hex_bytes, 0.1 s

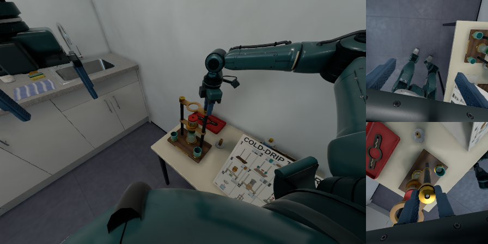R 111 350 427, 0 100 0, 15 0 -99, 29. L -258 152 212, 0 100 0, 79 0 61, 110. Base. Head -18 45. Camera 666, 0 71 71, 100 0 0

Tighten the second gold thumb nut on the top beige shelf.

800800800800800800FFF800800800800800800000800800800800800
